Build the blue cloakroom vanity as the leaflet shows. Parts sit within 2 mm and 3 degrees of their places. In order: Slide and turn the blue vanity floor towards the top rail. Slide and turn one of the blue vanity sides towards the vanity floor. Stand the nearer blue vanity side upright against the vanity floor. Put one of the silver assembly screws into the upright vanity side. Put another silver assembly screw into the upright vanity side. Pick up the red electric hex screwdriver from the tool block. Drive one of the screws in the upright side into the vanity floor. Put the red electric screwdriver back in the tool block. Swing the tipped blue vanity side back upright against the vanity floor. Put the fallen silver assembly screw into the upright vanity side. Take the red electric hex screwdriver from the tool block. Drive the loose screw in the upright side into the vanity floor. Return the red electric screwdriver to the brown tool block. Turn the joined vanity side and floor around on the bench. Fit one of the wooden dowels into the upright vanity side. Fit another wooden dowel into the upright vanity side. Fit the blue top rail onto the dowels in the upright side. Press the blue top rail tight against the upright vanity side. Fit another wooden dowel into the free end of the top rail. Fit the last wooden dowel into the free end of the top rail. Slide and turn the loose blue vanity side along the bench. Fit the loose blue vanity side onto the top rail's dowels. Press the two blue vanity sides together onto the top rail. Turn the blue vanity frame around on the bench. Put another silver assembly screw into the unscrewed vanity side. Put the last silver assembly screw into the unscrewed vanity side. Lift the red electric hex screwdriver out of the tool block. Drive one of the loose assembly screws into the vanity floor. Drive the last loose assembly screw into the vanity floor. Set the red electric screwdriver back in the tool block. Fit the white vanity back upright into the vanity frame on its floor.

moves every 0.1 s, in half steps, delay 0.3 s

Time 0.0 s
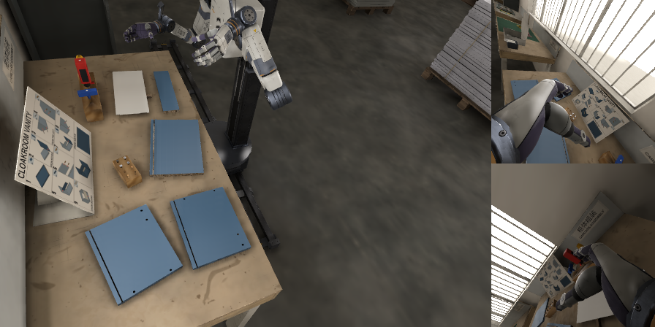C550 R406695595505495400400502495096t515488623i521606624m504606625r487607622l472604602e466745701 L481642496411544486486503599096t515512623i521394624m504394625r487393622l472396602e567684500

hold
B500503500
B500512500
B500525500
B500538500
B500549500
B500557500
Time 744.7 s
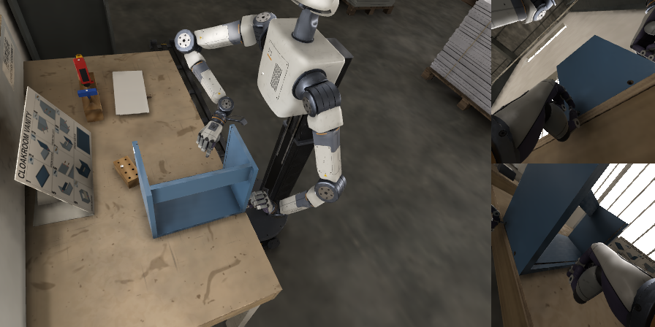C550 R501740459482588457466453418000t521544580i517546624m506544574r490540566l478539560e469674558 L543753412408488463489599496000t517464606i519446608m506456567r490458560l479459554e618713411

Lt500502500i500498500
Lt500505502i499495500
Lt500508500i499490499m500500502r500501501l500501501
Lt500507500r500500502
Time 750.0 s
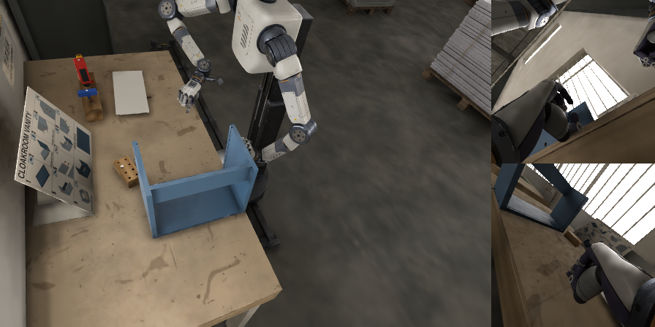C550 R472740524482588457466453418000t521544580i517546624m506544574r490540566l478539560e440674623 L521750480410495456496600498009t518470606i518436607m507457574r490460566l479461560e600708479

L425446467509472473500
L429448467508472471500
L432450467508472471500
L436452470507472470500e498512523
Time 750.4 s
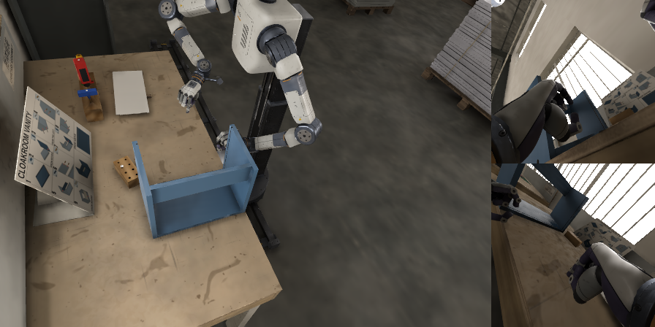C550 R472740524482588457466453418000t521544580i517546624m506544574r490540566l478539560e440674623 L506739473422514439514599506009t518470606i518436607m507457574r490460566l479461560e603705475

L439454470507474470500e490520530
L440456469507474470500
L439458468505474471500
L442464468505474471500
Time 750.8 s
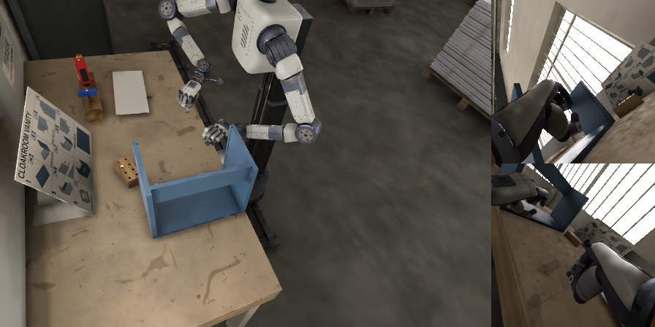C550 R472740524482588457466453418000t521544580i517546624m506544574r490540566l478539560e440674623 L493730467440532427532593515009t518470606i518436607m507457574r490460566l479461560e603706479

L445468469507474470500
L445470469507474470500
L444472467507474470500
L441476466507474470500
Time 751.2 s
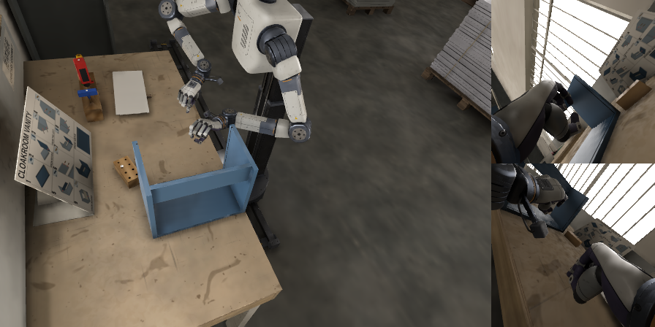C550 R472740524482588457466453418000t521544580i517546624m506544574r490540566l478539560e440674623 L482723460462546420547584526009t518470606i518436607m507457574r490460566l479461560e594715487

L437484464512474471500e383532517
L434490464516476473500e374518485
L430496461519478474500e373504460
L428502461523482476500e375490449
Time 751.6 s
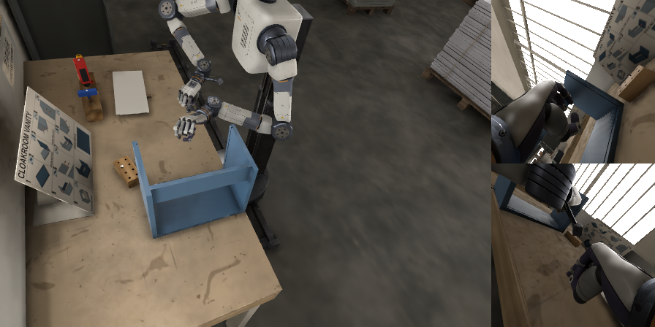C550 R472740524482588457466453418000t521544580i517546624m506544574r490540566l478539560e440674623 L471719453488556418557571540009t518470606i518436607m507457574r490460566l479461560e574723495

L427508463528488480500e388482455
L428512465533496484500e403478467
L427520468537502491500e421474465
L429524470539506494500e433474465
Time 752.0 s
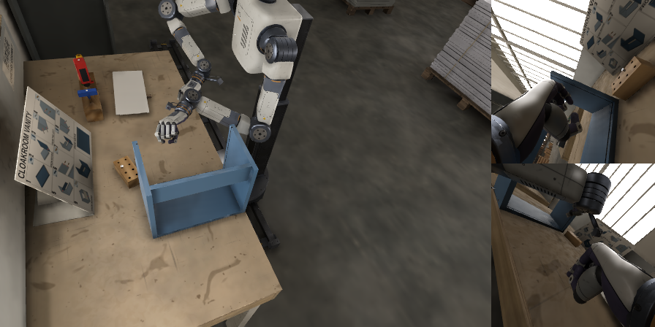C550 R472740524482588457466453418000t521544580i517546624m506544574r490540566l478539560e440674623 L458720446508568427562554557009t518470606i518436607m507457574r490460566l479461560e549722486

L433528469538510497500e445476473
L437528471539514501500e454480484
L440528476536516505500
L444526479535518506500
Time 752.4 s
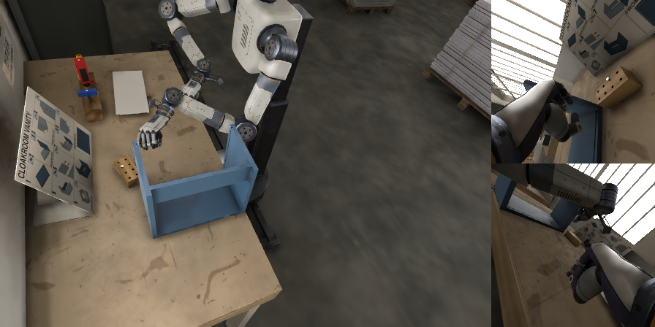C550 R472740524482588457466453418000t521544580i517546624m506544574r490540566l478539560e440674623 L443725440511584447566534567009t518470606i518436607m507457574r490460566l479461560e534717481

L448528481534520509500
L449528480534522512500
L449528480534522512500
L452526481531522511500
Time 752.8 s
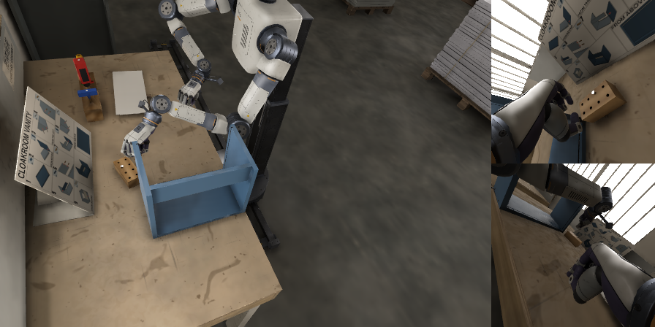C550 R472740524482588457466453418000t521544580i517546624m506544574r490540566l478539560e440674623 L431731437503595468574519565009t518470606i518436607m507457574r490460566l479461560e527713478

L460524485527518509500
L471518488520514506500
L484508494
L495504496504502502500
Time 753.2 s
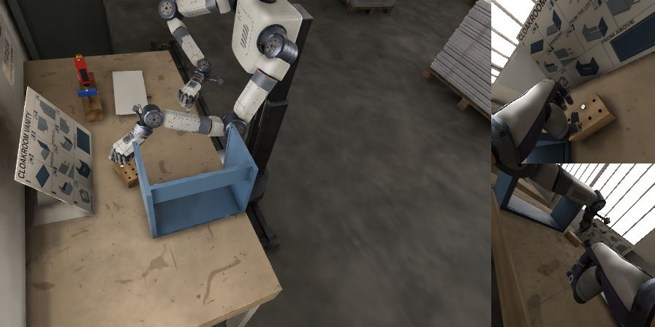C550 R472740524482588457466453418000t521544580i517546624m506544574r490540566l478539560e440674623 L421737434494599490581511557009t518470606i518436607m507457574r490460566l479461560e523709473

hold
hold
hold
L500500500
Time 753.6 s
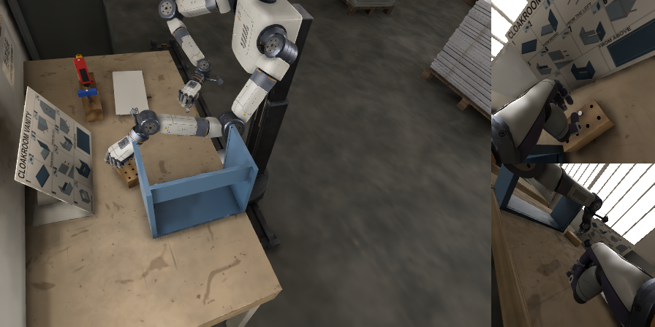C550 R472740524482588457466453418000t521544580i517546624m506544574r490540566l478539560e440674623 L419738434492600495583509555009t518470606i518436607m507457574r490460566l479461560e521707472

hold
L502500499
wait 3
L500514500
L500528500
L500536500499502498500
L500530500
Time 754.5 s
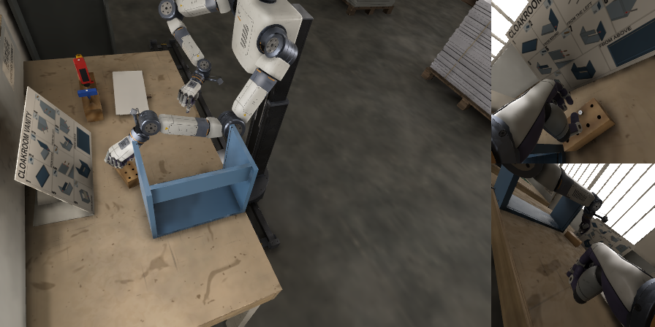C550 R472740524482588457466453418000t521544580i517546624m506543574r490540566l478539560e440674623 L419738433492600495583509555009t518470606i518436607m507457574r490460566l479461560e522707472

L500526500
L501522502
L500514500
Lt500500501
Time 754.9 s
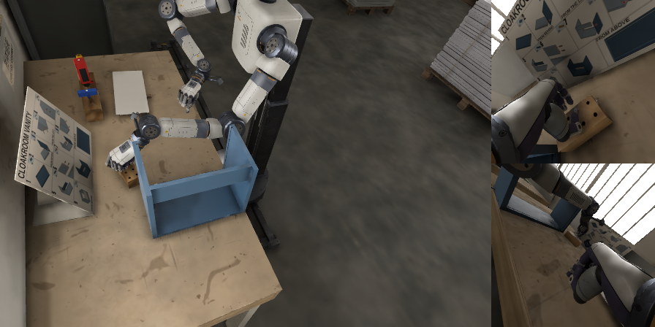C550 R472740524482588457466453418000t521544580i517546624m506543574r490540566l478539560e440674623 L419744433493600495583509554009t518470606i518436607m507457574r490460566l479461560e522708473

L500506500500500500500
hold
hold
Lt500497501i500504500
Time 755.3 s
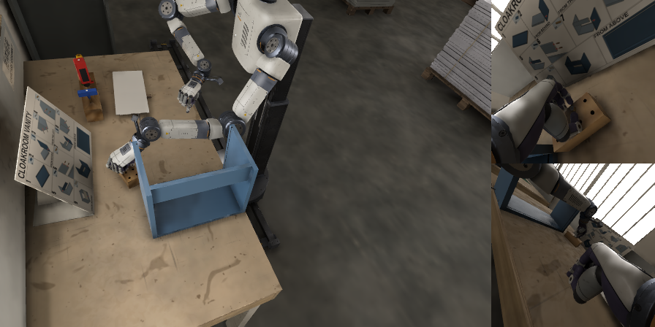C550 R472740524482588457466453418000t521544580i517546624m506544574r490540566l478539560e440674623 L419746433492600494583509554008t517469605i518436607m507457574r490460566l479461560e522708473

Lt500496501
Li500505501
Li500505500
Li500503500
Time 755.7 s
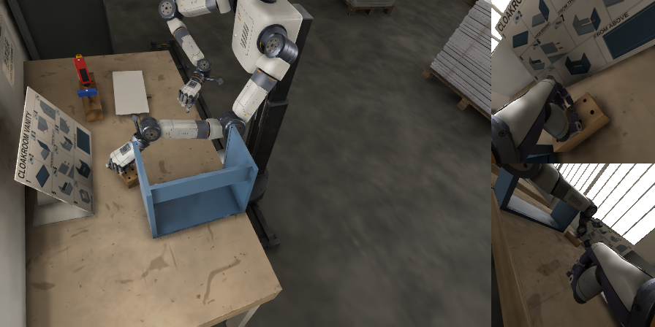C550 R472740524482588457466453418000t521544580i517546624m506544574r490540566l478539560e440674623 L419746433492600494583510554006t517468606i518438607m507457574r490460566l479461560e522708473

Lt500499500i500499499
Lt500502500i500502499
Lt501500499i501505498m500500498r500500499l500500498
Lt501498499i501507498m500500497r500500497l500500497
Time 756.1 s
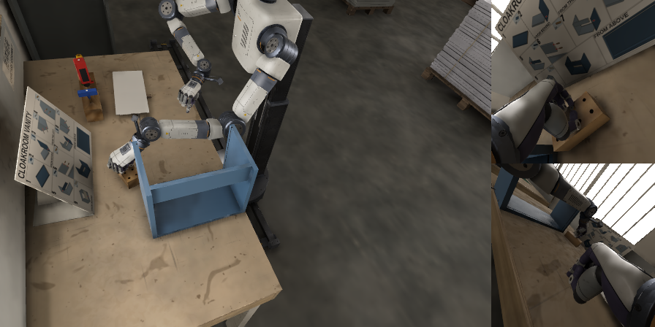C550 R472740524482588457466453418000t521544580i517546624m506544574r490540566l478539560e440674623 L419746433492600494583510554001t517464605i518440608m507457574r490460566l479461560e522708473

Lm500500497l501500497
Lt501497499i501505498m500500497r500500497l501499497
Lt501496499m500500497r500500497
Lt500496499i501505498m500500497l500500498
Lm500500497r500500497l500500498
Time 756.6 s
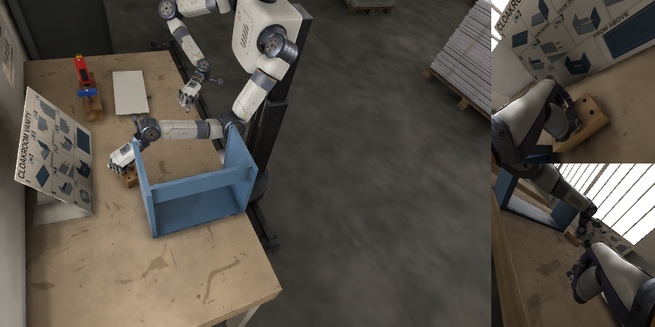C550 R472740524482588457466453418000t521544580i517546624m506544574r490540566l478539560e440674623 L419746433492600494583510554000t518465605i519444607m507457571r490460563l479461557e522708473

Lm500500497l500500498
Lt500496500m500500497r500499497l500499498
L500502500m500500497l500499498
L500500500
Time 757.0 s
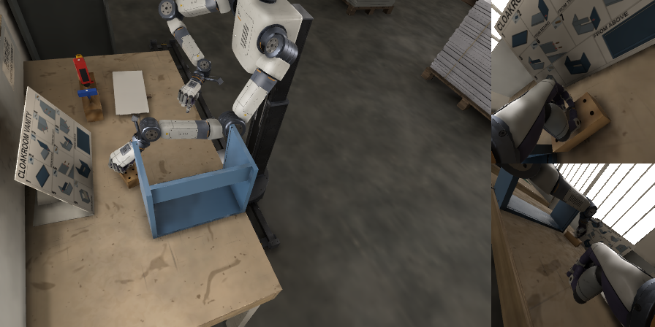C550 R472740524482588457466453418000t521544580i517546624m506543574r490540566l478539560e440674623 L419746433492600494583510554000t518463604i519445607m507457567r490460560l479460554e522708474

L500498500t501496499i501505498m500499499r499499499l500499499
L499492498
L499486498
L500478500m500499499r500499499
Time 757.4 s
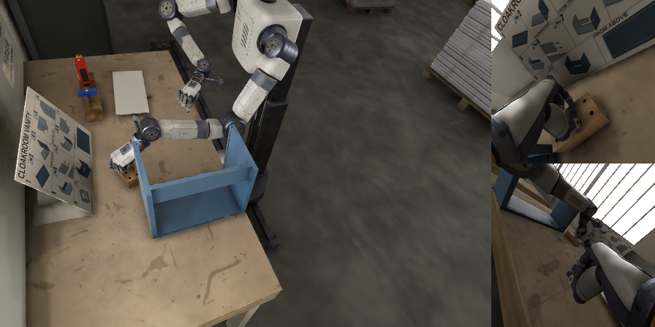C550 R472740524482588457466453418000t521544580i517546624m506544574r490540566l478539560e440674623 L419746434492600494583509554000t517463605i519445607m507457564r490459557l479459552e522708474

L500476500
L500470500
L500466500
L500460500
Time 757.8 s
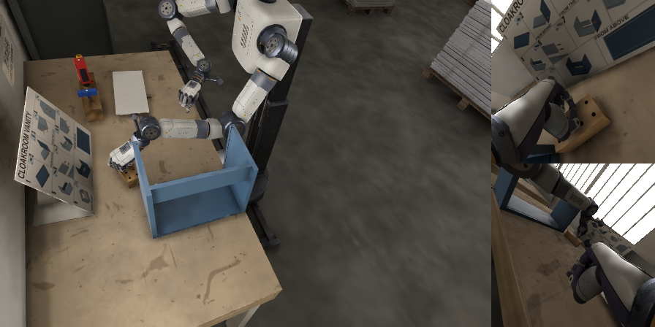C550 R472740524482588457466453418000t521544580i517546624m506543574r490540566l478539560e440674623 L419743434492600494583509554000t518463606i519446608m507455563r490458556l478458551e522708473

L500458500
L500454500
L500456500
L500464500
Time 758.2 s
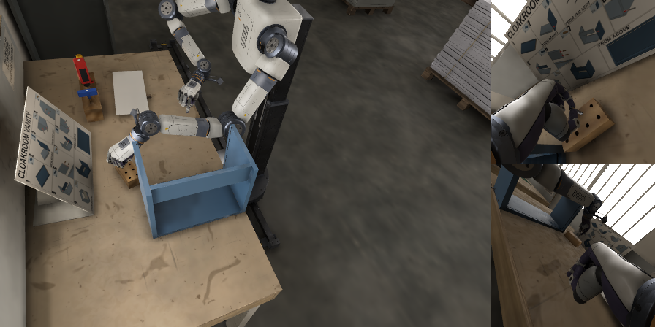C550 R472740524482588457466453418000t521544580i517546624m506544574r490540566l478539560e440674623 L419736433492600494583509554000t518463606i519446608m507455563r490458556l478458551e521707472

L500476500
hold
hold
hold
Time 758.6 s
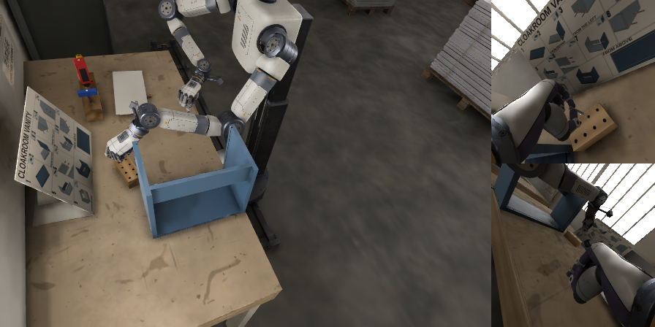C550 R472740524482588457466453418000t521544580i517546624m506544574r490540566l478539560e440674623 L420728433492600494583509554000t518463606i519446608m507455563r490458556l478458551e520706471

L514500515497504507500
L533500533494508513500
L557500556491512523500
L573498570488516529500
